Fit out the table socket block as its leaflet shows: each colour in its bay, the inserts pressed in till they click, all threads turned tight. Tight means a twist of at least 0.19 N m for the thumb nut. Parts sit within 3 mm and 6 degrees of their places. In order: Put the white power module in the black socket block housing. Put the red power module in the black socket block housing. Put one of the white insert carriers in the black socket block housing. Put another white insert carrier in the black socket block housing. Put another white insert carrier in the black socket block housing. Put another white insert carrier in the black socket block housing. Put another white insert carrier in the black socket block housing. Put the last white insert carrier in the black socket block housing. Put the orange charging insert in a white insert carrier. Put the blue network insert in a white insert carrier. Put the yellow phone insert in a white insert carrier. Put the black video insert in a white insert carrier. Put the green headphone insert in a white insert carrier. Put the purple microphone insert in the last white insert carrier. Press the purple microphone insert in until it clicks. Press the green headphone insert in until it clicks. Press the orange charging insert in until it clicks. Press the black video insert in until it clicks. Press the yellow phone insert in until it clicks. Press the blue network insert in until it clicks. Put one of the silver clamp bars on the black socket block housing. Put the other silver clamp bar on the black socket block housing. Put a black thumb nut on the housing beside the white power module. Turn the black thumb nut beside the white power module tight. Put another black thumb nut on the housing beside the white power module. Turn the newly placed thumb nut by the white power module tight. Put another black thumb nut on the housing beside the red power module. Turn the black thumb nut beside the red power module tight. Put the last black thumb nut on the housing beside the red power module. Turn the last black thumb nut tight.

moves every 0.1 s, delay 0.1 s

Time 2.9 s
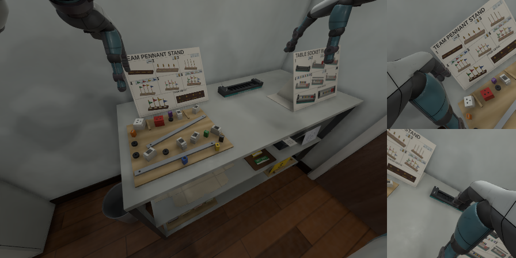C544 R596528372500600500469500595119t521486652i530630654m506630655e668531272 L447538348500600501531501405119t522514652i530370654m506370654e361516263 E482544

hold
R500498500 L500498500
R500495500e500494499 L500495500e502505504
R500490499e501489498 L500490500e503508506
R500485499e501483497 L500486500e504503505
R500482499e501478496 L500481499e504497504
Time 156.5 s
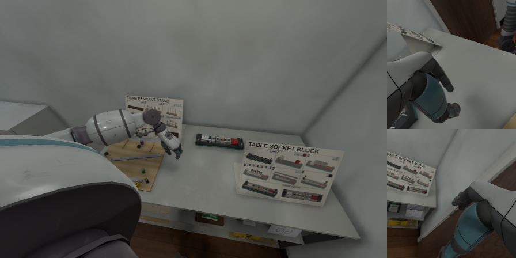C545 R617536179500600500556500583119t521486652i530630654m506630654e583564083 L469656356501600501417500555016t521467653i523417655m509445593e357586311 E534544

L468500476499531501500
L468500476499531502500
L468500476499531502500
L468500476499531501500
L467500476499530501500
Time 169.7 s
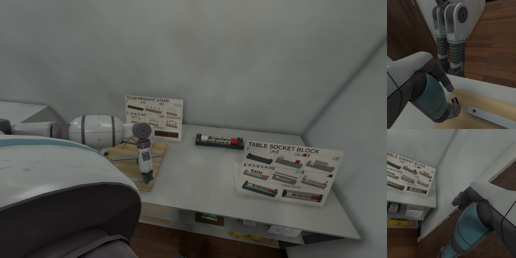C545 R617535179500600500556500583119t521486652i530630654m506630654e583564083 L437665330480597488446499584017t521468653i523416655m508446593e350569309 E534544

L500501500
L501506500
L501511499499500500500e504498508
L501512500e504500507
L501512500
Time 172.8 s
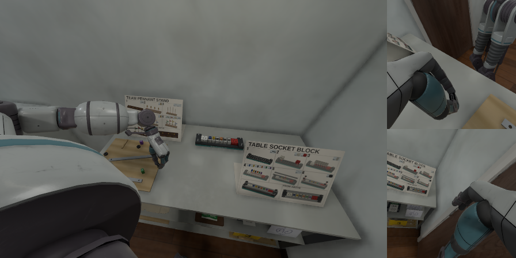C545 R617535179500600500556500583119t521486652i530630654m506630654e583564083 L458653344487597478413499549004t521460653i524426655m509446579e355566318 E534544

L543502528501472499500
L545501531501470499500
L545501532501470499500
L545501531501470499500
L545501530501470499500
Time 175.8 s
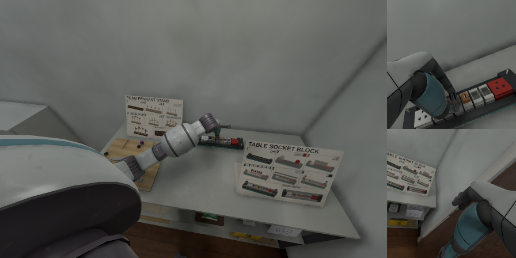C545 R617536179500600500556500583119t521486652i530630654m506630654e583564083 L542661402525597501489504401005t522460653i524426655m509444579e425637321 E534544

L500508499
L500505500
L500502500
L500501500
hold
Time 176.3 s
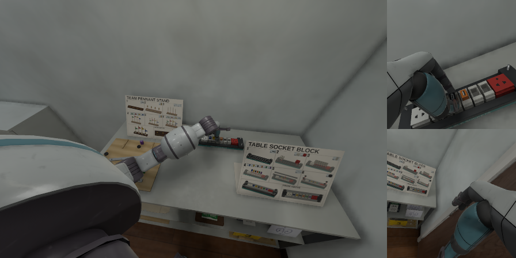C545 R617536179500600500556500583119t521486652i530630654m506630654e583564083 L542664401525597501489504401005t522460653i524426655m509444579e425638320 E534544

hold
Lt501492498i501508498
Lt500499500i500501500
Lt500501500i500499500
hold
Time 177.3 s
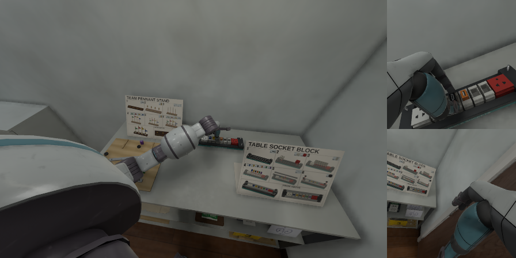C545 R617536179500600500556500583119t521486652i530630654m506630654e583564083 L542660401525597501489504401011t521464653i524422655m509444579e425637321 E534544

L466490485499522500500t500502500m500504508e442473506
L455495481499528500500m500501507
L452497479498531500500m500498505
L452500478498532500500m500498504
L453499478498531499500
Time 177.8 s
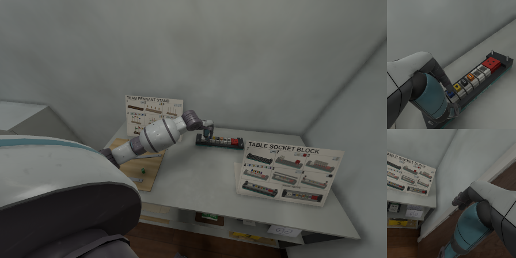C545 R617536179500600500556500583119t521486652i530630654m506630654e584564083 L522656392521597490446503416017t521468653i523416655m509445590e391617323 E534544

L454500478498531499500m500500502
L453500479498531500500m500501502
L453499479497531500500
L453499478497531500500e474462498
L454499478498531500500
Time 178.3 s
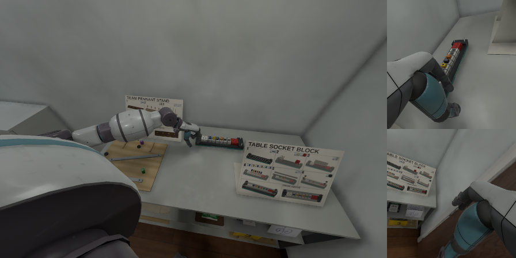C545 R617536179500600500556500583119t521486652i530630654m506630654e583564083 L497656379511597480409502460017t521468653i523416655m509446593e368590323 E534544

L454500478498532500500
L454499478498532500500
L454500477498531501500
L454500477498531501500
L454500477498531501500
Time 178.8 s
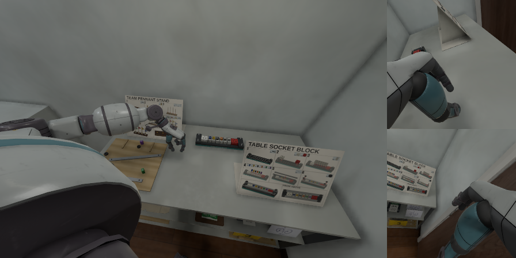C545 R617536179500600500556500583119t521486652i530630654m506630654e583564083 L474656367499597478401501511017t521468653i523416655m509446593e361579322 E534544

L453501476499531502500
L453500476499532502500
L453500475499532502500
L454500475499531502500
L456502477499529502500
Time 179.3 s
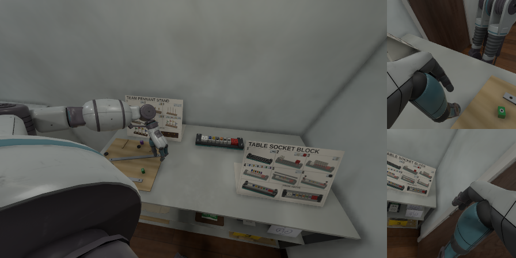C545 R617535179500600500556500583119t521486652i530630654m506630654e583564083 L446656353484598485427499569017t521468653i523416655m509446593e357558323 E534544

L459505479499527501500
L466511482499522501500
L475516487499516501500
L485518492499509501500
L493515497500504501500
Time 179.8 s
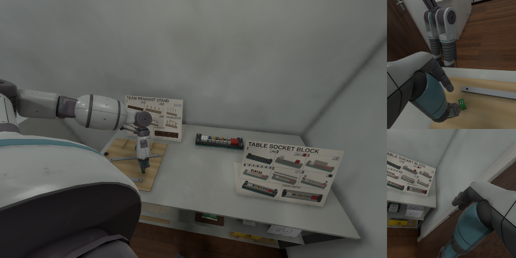C545 R617536179500600500556500583119t521486652i530630654m506630654e583564083 L429661345479597492458499591017t521468653i523416655m509446593e357547326 E534544

L498508499
L500502500
L501500500
hold
L500501500
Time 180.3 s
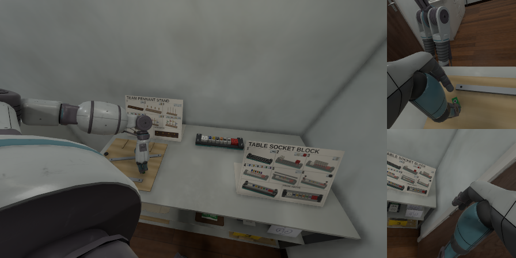C545 R617536179500600500556500583119t521486652i530630654m506630654e583564083 L428665344478597492462499592017t521468653i523416655m509446593e357553324 E534544

L500505500499500500500
L500510500
L500513500
L500513500
L500511499
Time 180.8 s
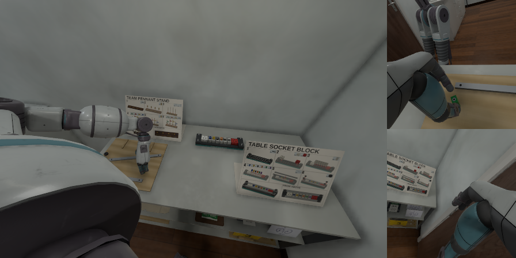C545 R617535179500600500556500583119t521486652i530630654m506630654e583564083 L428669344478597491462500592017t521468653i523416655m509446593e356561322 E534544

L501507499
L500503500
hold
hold
hold
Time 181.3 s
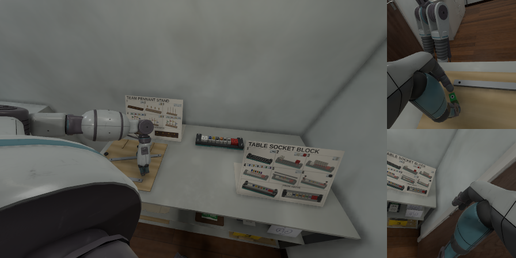C545 R617536179500600500556500583119t521486652i530630654m506630654e583564083 L428672344478597492462499592017t521468653i523416655m509446593e356565320 E534544

Lt500496500i500505500
Lt500495500i500506500
Lt500495500i501506500
Lt500495500i501507500
Lt500496500i501506500
Lt500496500i501506500
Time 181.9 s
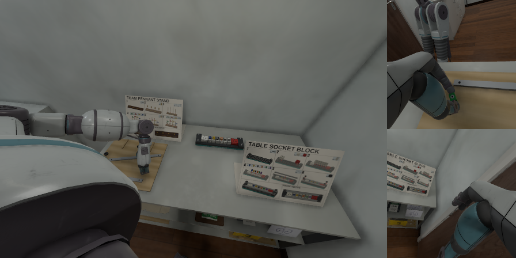C545 R617536179500600500556500583119t521486652i530630654m506630654e583564083 L428672344478597492462499592006t522461654i524424656m509446593e356565320 E534544

Lt500497499i500504499m500500499
Lt500492498i501509497m500500497
Lt501486496i502514495m500501496
Lt501485495m500500496
L500494500t502484495i502514495m500500496
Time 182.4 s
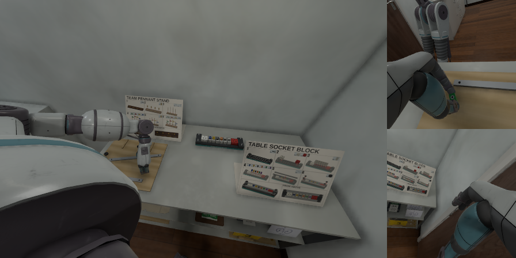C545 R617535179500600500556500583119t521486652i530630654m506630654e583564083 L428672344478597492462499592004t521460653i524427655m509446589e356565320 E534544

L500483500m500500496
L506470504500497500500i502515495m500500496
L517460508500490500500m500500496
L530463514499482500500
L543478520499475500500m500500496
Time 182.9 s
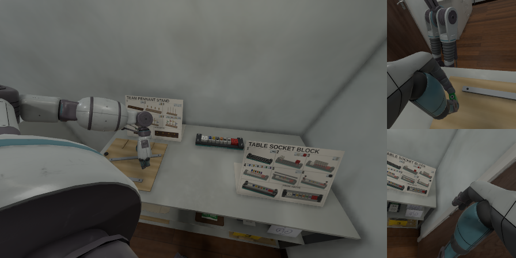C545 R617535179500600500556500583119t521486652i530630654m506630654e583564083 L433658347478597490453498588003t521460653i524426655m509446584e357551325 E534544

L550492523499470500500
L552499525500468499500
L553501525500469499500m500499498
L554501524500469500500
L555501523501468500500e513529502
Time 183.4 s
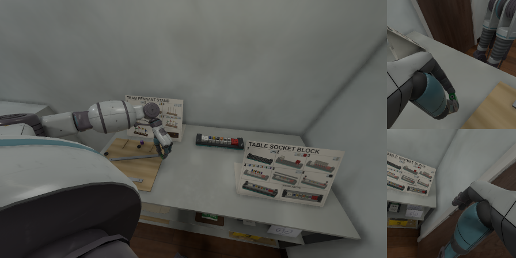C545 R617535179501600500556500583119t521486652i530630654m506630654e584564083 L460654358487597478413499550004t521460653i524426655m509445579e360575321 E534544

L554501523501468499500
L552501523501468499500
L552501523502468499500
L553501523502468499500
L554500523502468499500
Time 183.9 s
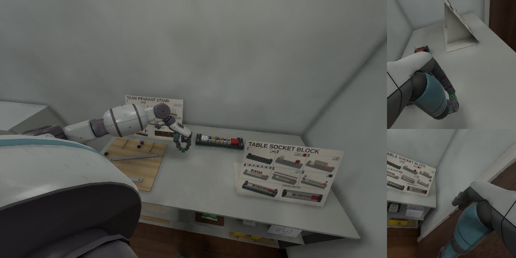C545 R617535179500600500556500583119t521486652i530630654m506630654e584564083 L489654371500597474400498493004t521460653i524426655m509445579e369591324 E534544

L554500522502468499500
L553500522502468499500
L553500521502469499500
L554500521502469499500e546545501
L555501522502468500500t503485496m500499500
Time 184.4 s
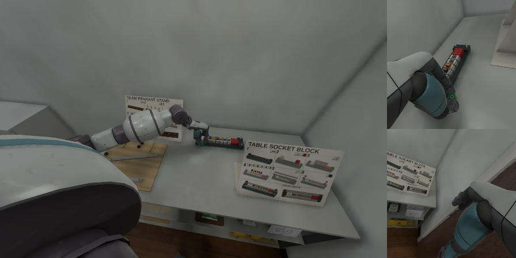C545 R617536179500600500556500583119t521486652i530630654m506630654e584564083 L521654384516597479425498434004t521460653i524426655m509445579e390612328 E534544

L555501522502468500500
L553500520503469500500
L550500519503471501500
L544501516502474501500
L537502513502478500500
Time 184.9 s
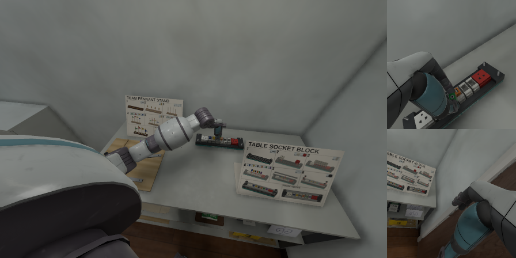C545 R617536179500600500556500583119t521486652i530630654m506630654e583564083 L545654395524597490466499406004t521460653i524426655m509444579e417629328 E534544

L527505509502484501500
L517506506502491501500
L509505503501495500500
L503503500501498500500
hold
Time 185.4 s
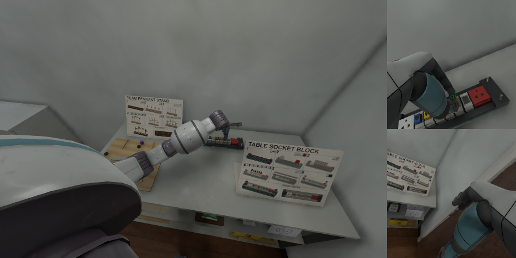C545 R617536180500600500556500583119t521486652i530630654m506630654e583564083 L556657399525597496486500401004t521460653i524426655m509444579e436636327 E534544

hold
L501501500
L501502500500499500500
L500505501500497500500
L499507501500495500500
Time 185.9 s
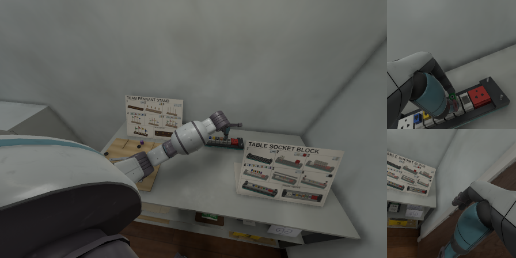C545 R617536180500600500556500583119t521486652i530630654m506630654e583564083 L556657399525597497487500401004t521460653i524426655m509444579e437636326 E534544

L499508501500496500500
L500508500500497500500
L500509500
L500509500
L500508500
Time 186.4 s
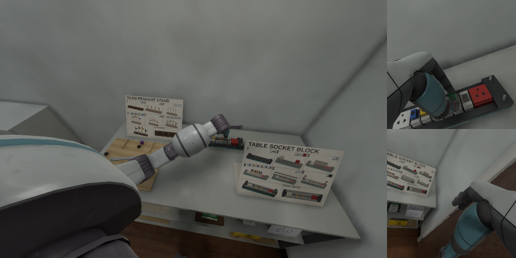C545 R617536180500600500556500583119t521486652i530630654m506630654e583564083 L555663400525597498493500400004t521460653i524426655m509444579e438638324 E534544

L500506500
hold
hold
Lt503489497i502511497
Lt501496499i501504499
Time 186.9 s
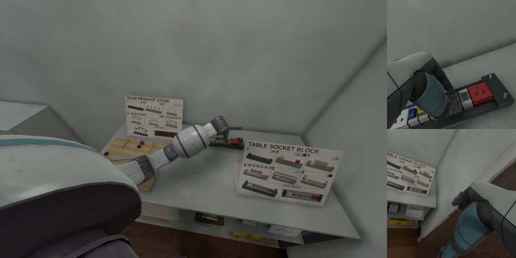C545 R617536180500600500556500583119t521486652i530630654m506630654e583564083 L556664400525597498493500400005t521460653i524426655m509444579e438639323 E534544

Lt500501500i500499500
hold
Lt500501500
L500498500i500499500
L500488500t500503500i500497500
L495479500500501501500t500507500i499492499m500501503e495492510
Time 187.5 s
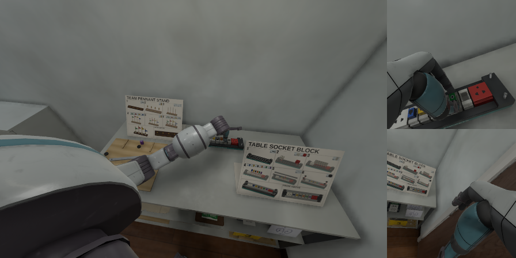C545 R617536179500600500556500583119t521486652i530630654m506630654e583564083 L555663400525597498493500400008t521462653i524424655m509444579e438638324 E534544

L475478501500507502500t500507500i499492499m500501504
L453484501500514502500t500503500i499495500m500501509
L439488501500517502500
L434490501500518503500m500500504
L434491500500519503500m500500503
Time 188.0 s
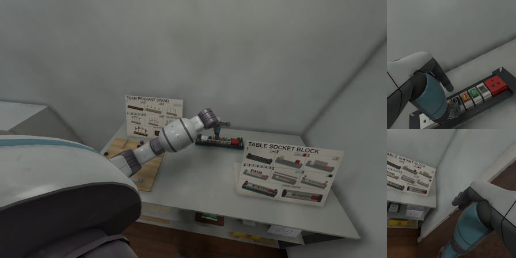C545 R617536179500600500556500583119t521486652i530630654m506630654e583564083 L538654400521598496476501403017t521468653i523416655m509445587e418631327 E534544

L435492500500519503500m500500503
L435492500500519502500e429448496
L433492500500519502500m500500503
L432491500500518502500
L435492500501518502500
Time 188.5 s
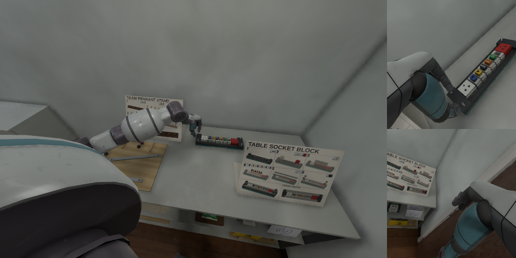C545 R617536179500600500556500583119t521486652i530630654m506630654e583564083 L502650399512599492444501417017t521468653i523416655m509445591e380606325 E534544

L445494501501516502500
L456496501500513501500
L461497500500511501500
L465499500500509501500e483440502
L470501500500508501500e492434509
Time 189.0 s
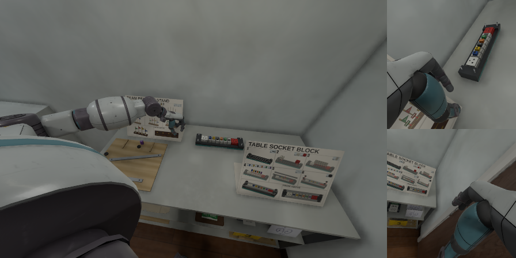C545 R617536179500600500556500583119t521486652i530630654m506630654e583564083 L474647399507599492424500436017t521468653i523416655m509446593e359572322 E534544

L474503500500508501500e502426516
L476502501501507500500e509429517
L475504500501506501500e507449511
L473502501501507501500e503468503
L466504500501509501500
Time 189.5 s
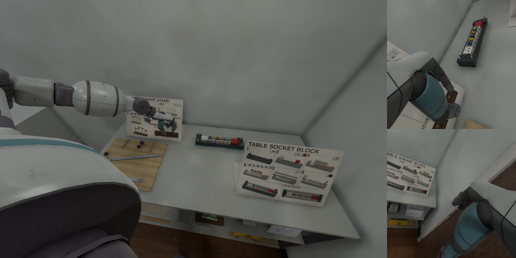C545 R618536180500600500556500583119t521486652i530630654m506630654e583564083 L458649399504600494414500448017t521468653i523416655m509446593e360534328 E534544

L460506499501511501500
L457507499501512500500
L452507499502514501500
L447508499502516501500
L445510499502516501500
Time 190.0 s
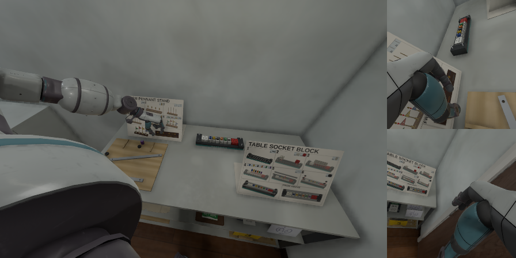C545 R618536180500600500556500583119t521486652i530630654m506630654e584565083 L435653399501600497405500469017t521468653i523416655m509446593e357530323 E534544

L445513499502516501500
L453517499502513501500
L466521499501510501500
L481520499500506501500
L492516500
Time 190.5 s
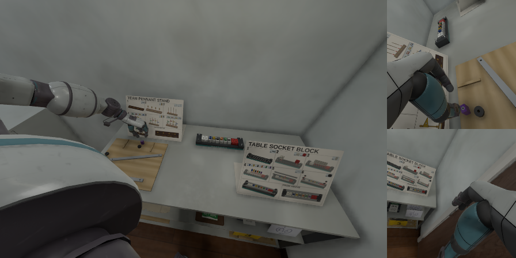C545 R618536180500600500556500583119t521486652i530630654m506630654e584565084 L412661399501600501400501491017t521468653i523416655m509446593e356533322 E534544

L498509499
hold
L500500500
hold
hold
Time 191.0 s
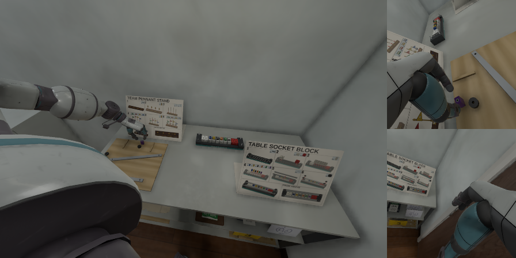C544 R618536180500600500556500583119t521486652i530630654m506630654e584565084 L410665399500600501400500493017t521468653i523416655m509446593e356537323 E534544

hold
hold
hold
hold
Re500500501 Le497504497
hold
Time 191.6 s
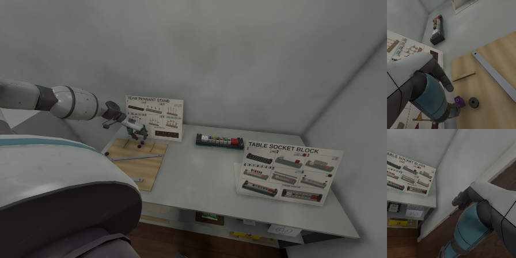C545 R618536180500600500556500583119t521486652i530630654m506630654e584564083 L410665399500600501400500493017t521468653i523416655m509446593e355537322 E534544

Le498505496
hold
hold
Re500499500 Le498504497
hold
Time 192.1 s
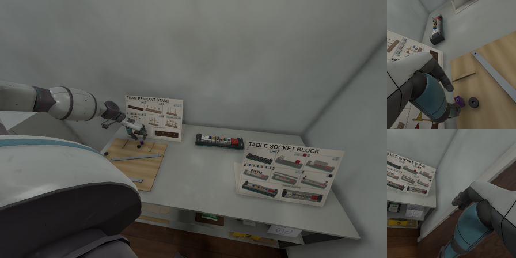C545 R617535179500600500556500583119t521486652i530630654m506630654e583564083 L409664398500600501400500493017t521468653i523416655m509446593e354538320 E534544

hold
Re500501500 Le498504497
hold
hold
Re500499500 Le498504497
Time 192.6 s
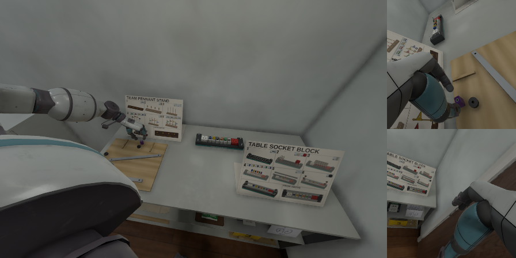C545 R617535179500600500556500583119t521486652i530630654m506630654e583564083 L409664399500600501400500492017t521468653i523416655m509446593e353539319 E534544

hold
hold
hold
hold
L501505500
